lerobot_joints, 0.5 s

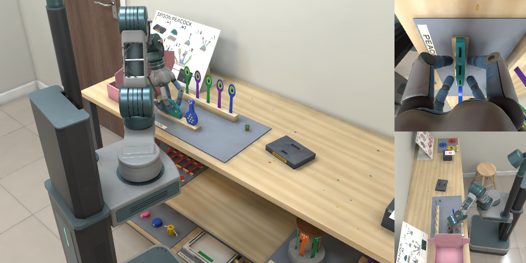R joints -59 4 17 117 26 57 69, 383 312 65, 6 -33 -94, 82 -53 24, 53, tips 0 -35 158, 35 0 158, 0 36 158, -36 0 158. Torso joints 571. Base. Camera -448 -992 973, 50 66 -56, 80 -60 -1
{"j1.pos": -58.6, "j2.pos": 3.7, "j3.pos": 17.5, "j4.pos": 117.2, "j5.pos": 26.1, "j6.pos": 56.6, "j7.pos": 69.0, "grip.pos": 33, "thumb_x.pos": 0.0, "thumb_y.pos": -35.5, "thumb_z.pos": 157.7, "index_x.pos": 35.3, "index_y.pos": 0.0, "index_z.pos": 157.7, "middle_x.pos": 0.0, "middle_y.pos": 36.1, "middle_z.pos": 157.8, "ring_x.pos": -35.8, "ring_y.pos": 0.0, "ring_z.pos": 157.7, "t1.pos": 570.6, "forward.pos": 0.0, "left.pos": 0.0, "turn_left.pos": 0.0}

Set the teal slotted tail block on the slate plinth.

{"j1.pos": -58.6, "j2.pos": 3.7, "j3.pos": 17.4, "j4.pos": 117.3, "j5.pos": 26.1, "j6.pos": 56.6, "j7.pos": 68.9, "grip.pos": 9, "thumb_x.pos": 0.0, "thumb_y.pos": -15.5, "thumb_z.pos": 154.9, "index_x.pos": 12.4, "index_y.pos": 0.0, "index_z.pos": 152.9, "middle_x.pos": 0.0, "middle_y.pos": 13.2, "middle_z.pos": 152.9, "ring_x.pos": -12.8, "ring_y.pos": 0.0, "ring_z.pos": 152.9, "t1.pos": 570.6, "forward.pos": 0.0, "left.pos": 0.0, "turn_left.pos": 0.0}
